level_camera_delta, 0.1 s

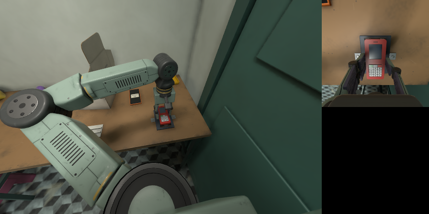R 13 419 342, 0 100 0, 98 0 17, 50. Base. Camera 469, 0 74 67, 100 0 0

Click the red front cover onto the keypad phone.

R500499500500500500516 B500500500
